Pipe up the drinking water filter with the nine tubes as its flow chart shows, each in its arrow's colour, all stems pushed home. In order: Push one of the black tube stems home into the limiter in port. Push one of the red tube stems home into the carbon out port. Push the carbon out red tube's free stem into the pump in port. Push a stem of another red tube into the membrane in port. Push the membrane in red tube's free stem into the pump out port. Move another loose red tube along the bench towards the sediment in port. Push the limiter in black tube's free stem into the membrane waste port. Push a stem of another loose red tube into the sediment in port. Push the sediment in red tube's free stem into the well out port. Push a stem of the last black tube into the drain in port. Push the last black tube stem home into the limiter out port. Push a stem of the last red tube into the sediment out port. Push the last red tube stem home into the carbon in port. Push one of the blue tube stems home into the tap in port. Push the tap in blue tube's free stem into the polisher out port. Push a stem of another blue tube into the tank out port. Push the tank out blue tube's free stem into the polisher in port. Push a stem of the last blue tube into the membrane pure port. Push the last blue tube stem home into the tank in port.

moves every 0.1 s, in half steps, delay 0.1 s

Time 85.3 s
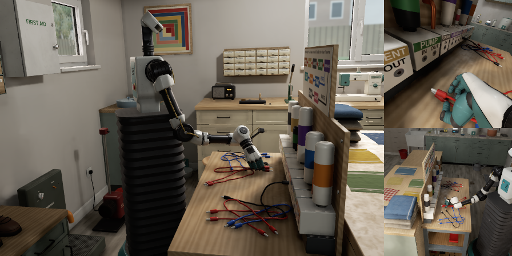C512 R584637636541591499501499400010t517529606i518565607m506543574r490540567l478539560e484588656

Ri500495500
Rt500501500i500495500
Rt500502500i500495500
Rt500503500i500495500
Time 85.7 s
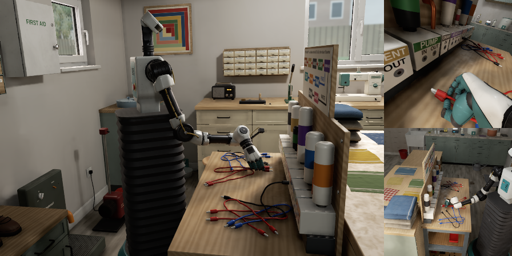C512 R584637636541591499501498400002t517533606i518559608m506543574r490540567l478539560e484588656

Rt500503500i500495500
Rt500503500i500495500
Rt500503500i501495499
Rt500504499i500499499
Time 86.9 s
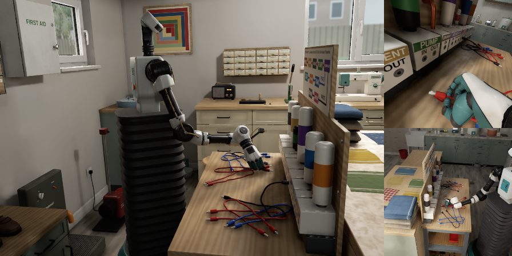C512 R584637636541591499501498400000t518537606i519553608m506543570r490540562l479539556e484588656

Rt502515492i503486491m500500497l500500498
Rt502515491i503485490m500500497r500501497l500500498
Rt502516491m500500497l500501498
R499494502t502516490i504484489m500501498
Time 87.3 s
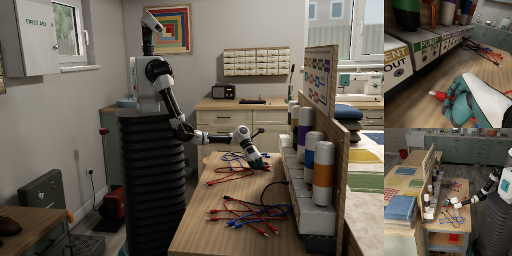C512 R584637636541591499501498400000t518537606i519553608m506543565r490540558l479539553e484588656

R499480502t502517490m500501498r500501499l500501499
R499464502i504483489l500501499
R501446498500502500500t502518489i504483488m500501499r499501499
R506436492500506500500r499501499l500501499
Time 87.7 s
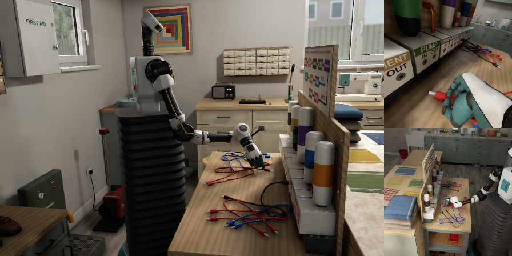C512 R584633636541591499501498400000t518537606i519553608m506544563r490541557l478541551e484588656

R516440482500510503500t502519488i504482487
R522452471503514505500r500502499
R523468470503514505500t502520487i504481486
R519476474502514504500
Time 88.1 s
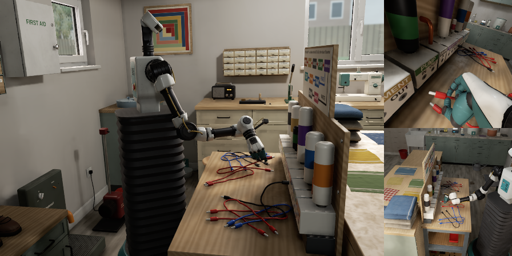C512 R588622631539592497493500400000t518537606i519553608m506545563r490543556l478542551e491585653

R509486487t503521486
Ri505480485
Rt503522486
R499496502500500500500t503522485i505479484
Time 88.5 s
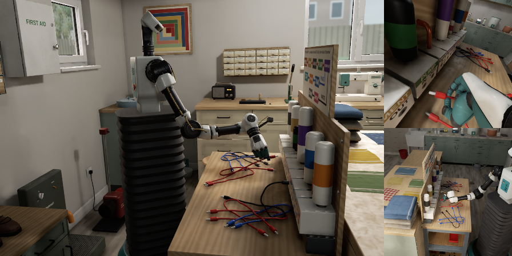C512 R590621629538593496489500401000t518537606i519553608m506545563r490543556l478542551e493584653

R499496502
Rt503523484i505479483
R489496504500504500500i505478482
R470496511500512500500t503524483
R445496521500520500500i505477482
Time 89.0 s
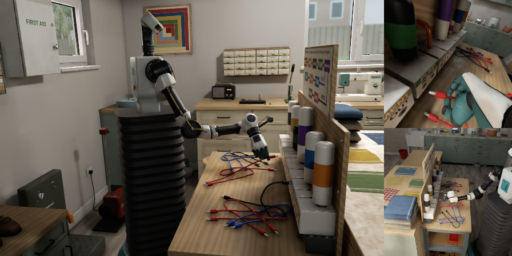C512 R589621630538593496488500401000t518537606i519553607m506545563r490543556l478542551e493584653

R426496529499528502500t503525482i505477481
R417498532499530502500i506476481
R426496529500528500500t504526480i506475479
R445498521500522500500
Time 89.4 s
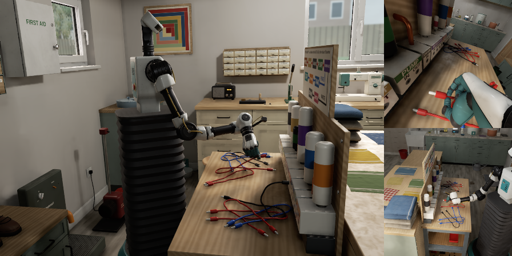C512 R577621634536593490473500404000t518538606i519553607m506545563r490543556l478542551e487587656

R472498511
hold
R499496502
hold
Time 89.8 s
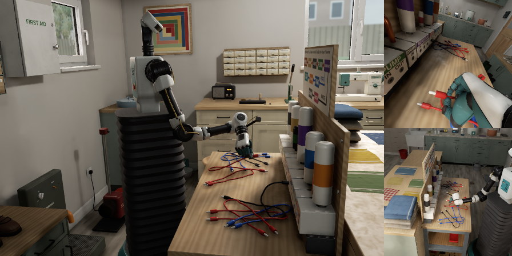C512 R570621636535593486463500407000t518538605i519553607m506545563r490543556l478542551e484588658

hold
B502502509
B505507525
B508512544
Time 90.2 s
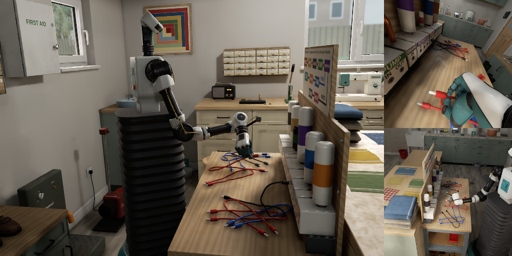C512 R570621637535593487464500407000t518538606i519553607m506545563r490543556l478542551e484588659

B509515557
B510517563
B511517561
B510514552
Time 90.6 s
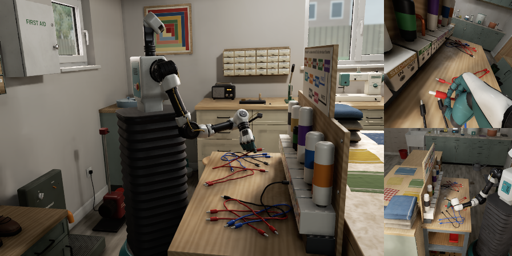C512 R581621664536593492478500402000t518538606i519553607m506545563r490543556l478542551e492588673

B506509537
B502504518
hold
hold
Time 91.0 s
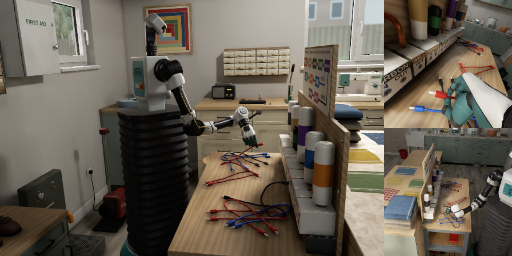C512 R586621686537593496489499401000t518538606i519553607m506545563r490543556l478542551e497588683

hold
hold
hold
hold
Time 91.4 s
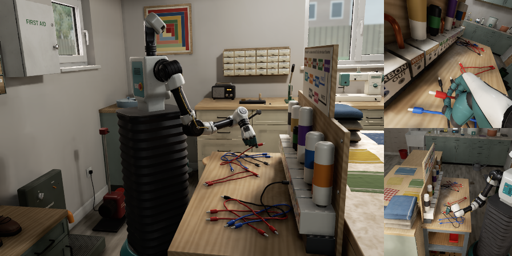C512 R586621684537593496489500401000t518538606i519553607m506545563r490543556l478542551e497588683

hold
hold
R520496501
R541496504
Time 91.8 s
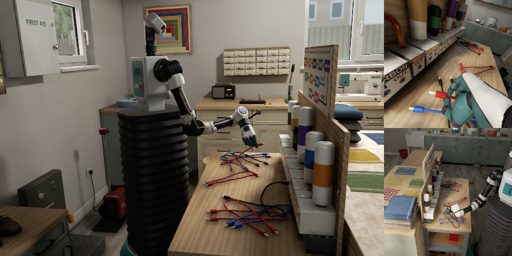C512 R586621685537593496489500401000t518538606i519553607m506545563r490543556l478542551e497588683

R560496507
R559498505
R550498506
R536496504
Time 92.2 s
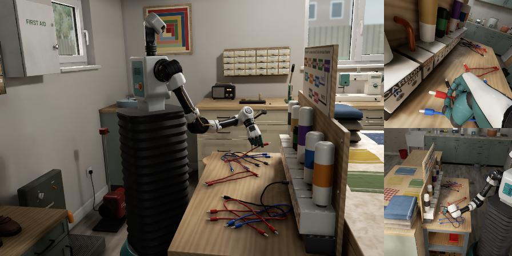C512 R595621685537593496489500401000t518538606i519553607m506545563r490543556l478542551e505585686

R519496503
hold
hold
hold
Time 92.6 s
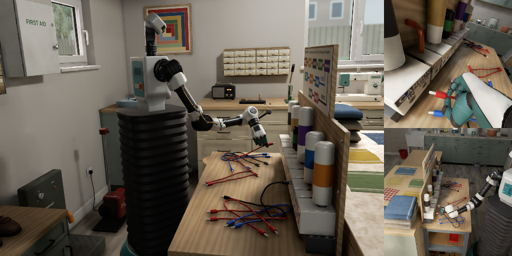C512 R601621686537593496489500401000t518538606i519553607m506545563r490543556l478542551e509583688

hold
hold
R497494500
hold
hold
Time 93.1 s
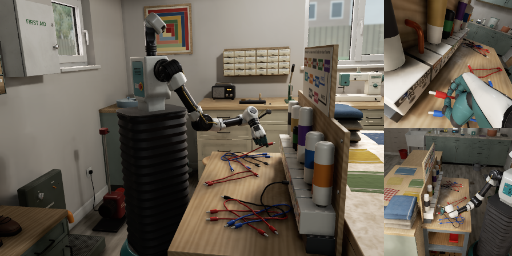C512 R601621686537593496489500401000t518538606i519553607m506545563r490543556l478542551e509583688

hold
R498498499502506504500
R500498500502514510500
R502498501502522513500
R502498501503526515500
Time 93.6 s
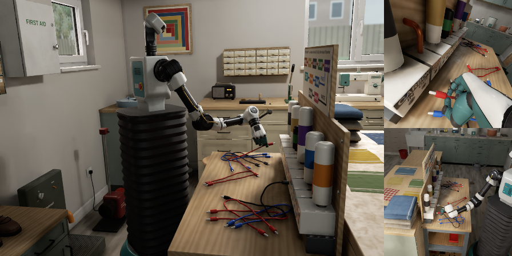C512 R600621686535594495486500401000t518538606i519553607m506545563r490543556l478542551e511582689

R503498500503526515500
R506496500504522514500
R508498499505518512500
R510496498503514508500
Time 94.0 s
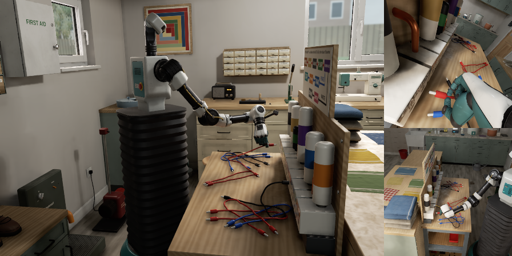C512 R601622686524597492470500405000t518538606i519553607m506545563r490543556l478542551e519575693

R507496498503508505500
hold
hold
hold
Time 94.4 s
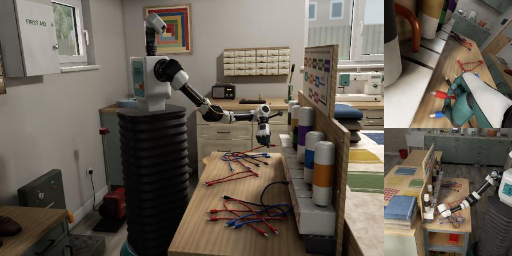C512 R603622685519598493464501407000t518538606i519553607m506545563r490543556l478542551e524571695

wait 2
R500496500499500502500
R504496498
R508496499
R510498498
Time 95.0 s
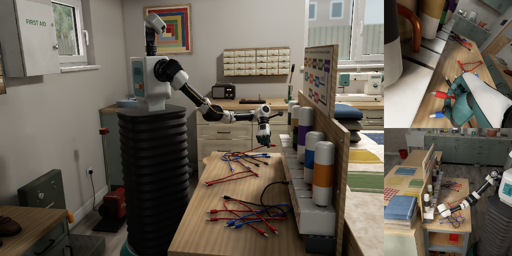C512 R603622685519598493464500407000t518538606i519553607m506545563r490543556l478542551e525571695

R510496498
R510496498
hold
R500496500
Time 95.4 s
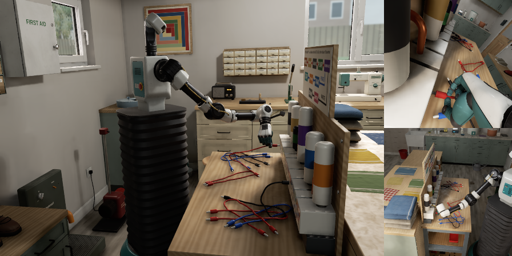C512 R606622685519598493464500407000t518538606i519553607m506545563r490543556l478542551e527568696

R500494500
hold
hold
R503496503498500499500
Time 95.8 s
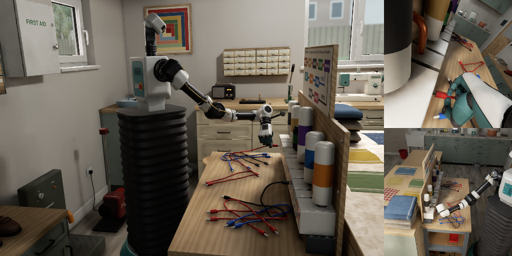C512 R606622684519598493464500407000t518538606i519553607m506545563r490543556l478542551e527568696

R506496505498498496500
R510496506496494489500
R513494503494492482500
R517492501494490479500i506475480
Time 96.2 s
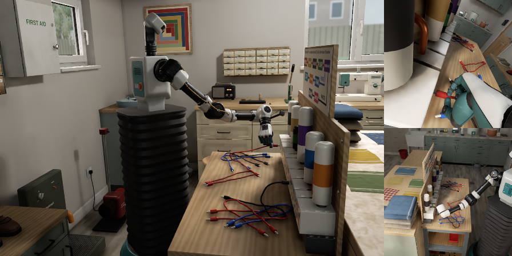C512 R607622685523597491466500406000t518538605i519553607m506545563r490543556l478542551e527568697

R517492501494492482500
R519492503496494489500
R520490501
R523490501500498497500
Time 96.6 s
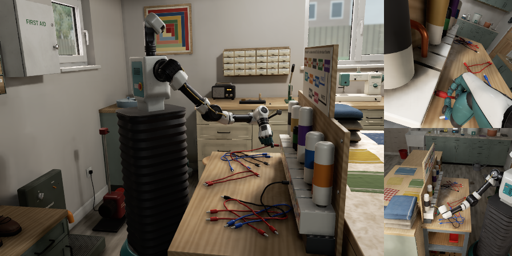C512 R609622685532594489470499405000t518538605i519553607m506545563r490543556l478542551e524571696

R524490499
hold
R521492500t504525481
R511492499
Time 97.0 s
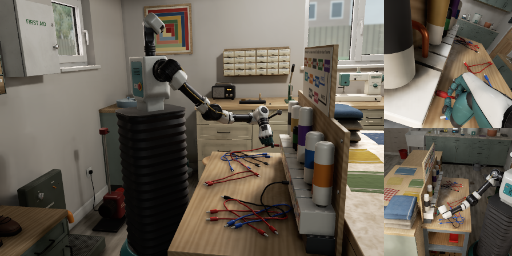C512 R609622685532594489470499405000t518538605i519553607m506545563r490543556l478542551e524570697

R498496499
R496496499
hold
hold
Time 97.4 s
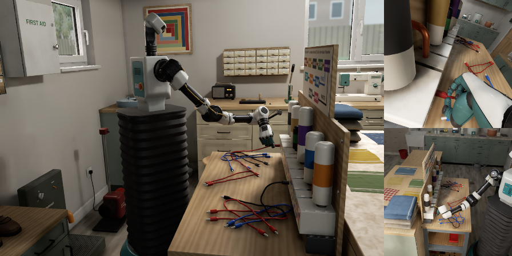C512 R610622685533594490470500405000t518538605i519553607m506545563r490543556l478542551e523572696

Ri506475480
R499494502t502518489i504483487m500500502r500499502l500499501
R497494503t500503497i500499497m500499505r500498505l501499503
Rt499491502i498512500m500497508r500496507l501498507
Rt499489501i498513500m500499508r500498507l500499505
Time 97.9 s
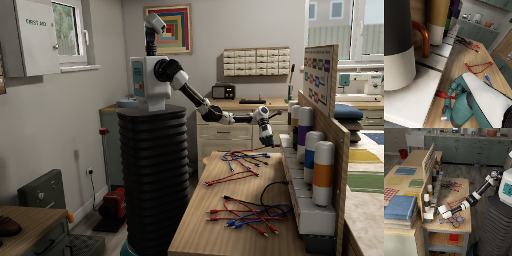C512 R610622685533594490470500405000t518538605i519555607m506544566r490542559l478540553e523572696

Rt500488502i499513501
Rt500495500i499505501m500501503r500500502l500500502
Rt500499500i500500501m500500502r500500502
Rt500501500i500498500
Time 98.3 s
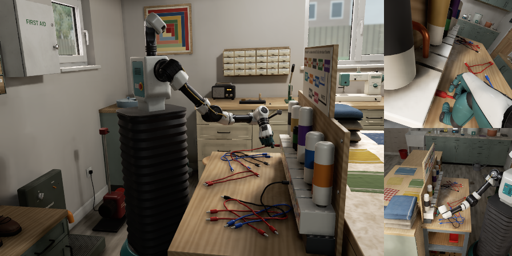C512 R609622685533594490470500404014t517526607i517568608m506543574r490540565l478539558e523572696

Rt500501500l501500501
R496494502
R494486500
R493476502
R493464499
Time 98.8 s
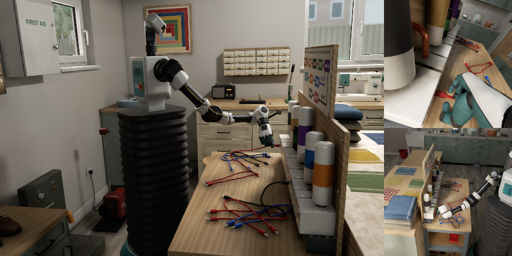C512 R609621685533594490470500404013t517527607i517567608m506543574r490540566l479539559e523572695

R492458501
R487462500499496502500
R483470499502488504500
R473476495502474510500
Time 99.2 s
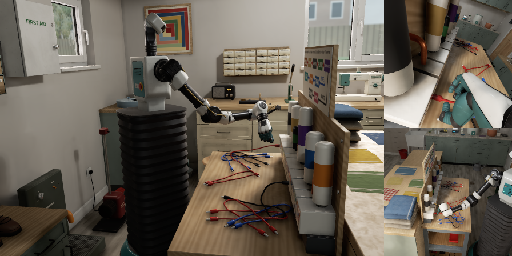C512 R608614685532594490472499404013t517527607i517567608m506543574r490540566l479539559e522573694

R464480490501460514500
R459484486500448518500
R458488485500444521500
R458490485499442523500
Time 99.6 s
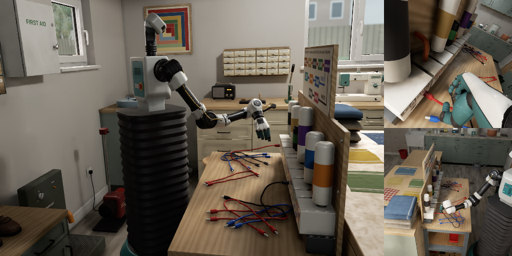C512 R601611683524597499499499400013t517527607i517567608m506543574r490540566l479539559e515579687

R458492485497440521500
R460494485495440522500
R460496485493440520500
R462496486490440521500
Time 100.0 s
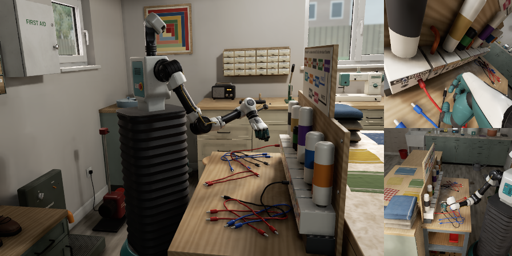C512 R593611680510599503537500407013t517527607i517567608m506543574r490540566l479539559e507584675

R462498486490442518500
R468498488487446515500
R471498488488452514500
R477498491489462509500
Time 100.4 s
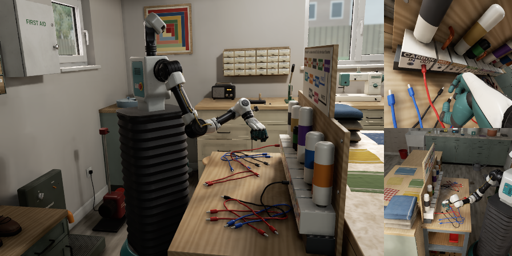C512 R586611677498600497569499427013t517527607i517567608m506543574r490540566l479539559e500585664

R480498493492470506500
R488498498495482503500
R494498500
hold
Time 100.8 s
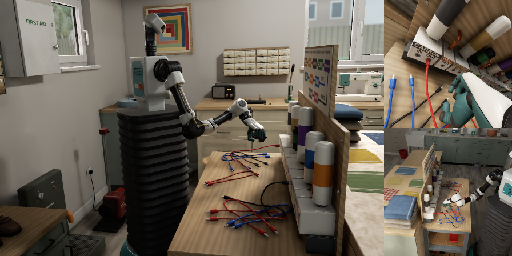C512 R583611676495600492580499441013t517527607i517567608m506543574r490540566l479539559e496585658

hold
hold
B500500499
R499496502 B500500490
B500499473
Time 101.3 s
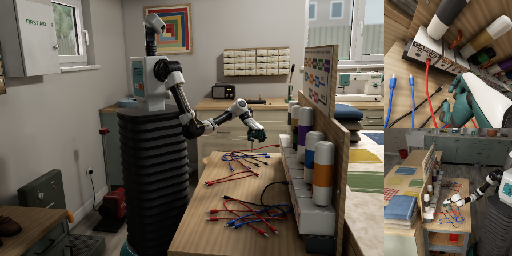C512 R583611675495600492580499440013t517527607i517567608m506543574r490540566l479539559e496585657

B501499454
B501498442
B501498438
B500498442
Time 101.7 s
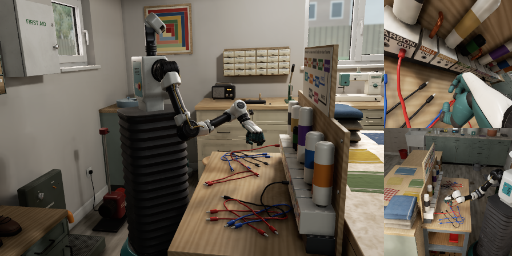C512 R577611657494600493571499430013t517527607i517567608m506543574r490540566l479539559e490584652

B500499453
B500499470
hold
hold
